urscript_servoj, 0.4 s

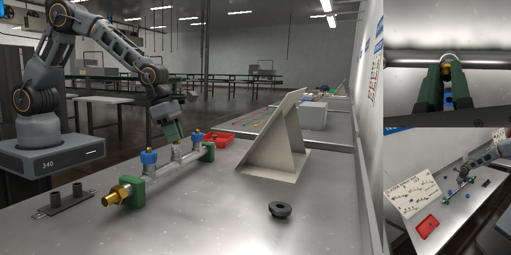R joints -12 27 100 0 32 0, 582 109 991, 35 7 -93, 20 -98 0, 14. Torso joints 512. Camera 1023 -526 1178, -51 84 -20, 85 52 2
servoj([-0.2055, 0.4724, 1.7390, -0.0005, 0.5654, -0.0002])
rq_move(218)
set_torso([0.512])

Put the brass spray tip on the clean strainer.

servoj([-0.2059, 0.4729, 1.7377, -0.0012, 0.5676, 0.0008])
rq_move(186)
